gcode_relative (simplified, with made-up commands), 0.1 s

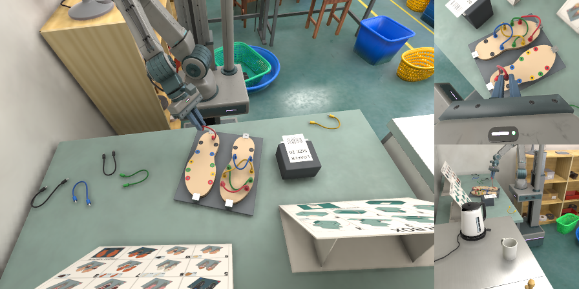R 402 1 952, 32 39 -86, 77 -64 0, 10. Camera 884 64 1516, -57 -2 -82, 8 99 -8

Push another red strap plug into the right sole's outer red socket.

G91 G1 X16.5 Y-9.1 Z-9.4 A1.3 B-1.0 C0.6 S0.0
